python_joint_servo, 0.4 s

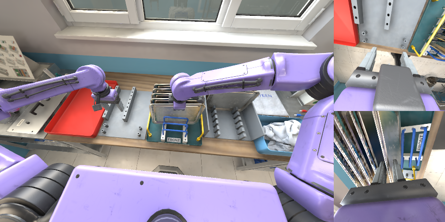R joints 125 19 59 113 -63 -70 12, 455 -19 1048, 28 3 -96, -96 -8 -28, 21. L joints 138 72 39 122 -52 -94 71, 419 310 1040, 0 0 -100, -1 -100 0, 70. Torso joints 828. Base. Head 5 58. Camera 119 6 1529, 53 5 -85, 9 -100 0
right.servo_j([2.175, 0.331, 1.025, 1.976, -1.107, -1.214, 0.211])
right.gripper.move(0.021)
left.servo_j([2.408, 1.251, 0.677, 2.135, -0.914, -1.645, 1.245])
left.gripper.move(0.070)
torso.move(0.828)
base.move(0.000, 0.000, 0.000)
head.move(0.086, 1.012)

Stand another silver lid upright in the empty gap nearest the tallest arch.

right.servo_j([2.273, 0.429, 1.079, 2.026, -0.972, -1.315, 0.170])
left.servo_j([2.406, 1.250, 0.676, 2.135, -0.917, -1.642, 1.244])
torso.move(0.829)
